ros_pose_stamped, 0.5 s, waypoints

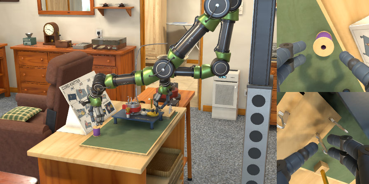R 467 -167 66, 27 10 -96, 64 72 26, 14, tips 0 -16 145, 12 15 146, -12 15 146. L 700 248 94, -3 2 -100, 82 -57 -3, 52, tips 0 35 146, 12 -34 147, -12 -34 147. Base. Camera -162 1936 795, 33 -90 -28, -94 -34 -1
right_pose: {position: {x: 0.4675, y: -0.1671, z: 0.0662}, orientation: {x: 0.361, y: 0.921, z: 0.097, w: 0.109}}
right_gripper: {position: 0.0139}
right_thumb: {thumb_x: 0.0000, thumb_y: -0.0161, thumb_z: 0.1452}
right_index: {index_x: 0.0115, index_y: 0.0150, index_z: 0.1463}
right_middle: {middle_x: -0.0115, middle_y: 0.0148, middle_z: 0.1464}
left_pose: {position: {x: 0.6998, y: 0.2484, z: 0.0941}, orientation: {x: -0.886, y: -0.463, z: 0.007, w: 0.014}}
left_gripper: {position: 0.0516}
left_thumb: {thumb_x: 0.0000, thumb_y: 0.0347, thumb_z: 0.1457}
left_index: {index_x: 0.0115, index_y: -0.0339, index_z: 0.1468}
left_middle: {middle_x: -0.0115, middle_y: -0.0340, middle_z: 0.1466}
base: {forward: 0.0000, left: 0.0000, turn_left: 0.000}

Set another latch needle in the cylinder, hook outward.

right_pose: {position: {x: 0.4671, y: -0.1673, z: 0.0658}, orientation: {x: 0.361, y: 0.921, z: 0.097, w: 0.109}}
right_gripper: {position: 0.0005}
right_thumb: {thumb_x: 0.0000, thumb_y: -0.0090, thumb_z: 0.1452}
right_index: {index_x: 0.0115, index_y: 0.0084, index_z: 0.1464}
right_middle: {middle_x: -0.0115, middle_y: 0.0074, middle_z: 0.1464}
left_pose: {position: {x: 0.7000, y: 0.2485, z: 0.0939}, orientation: {x: -0.886, y: -0.463, z: 0.007, w: 0.014}}
left_gripper: {position: 0.0520}
left_thumb: {thumb_x: 0.0000, thumb_y: 0.0350, thumb_z: 0.1457}
left_middle: {middle_x: -0.0115, middle_y: -0.0342, middle_z: 0.1465}
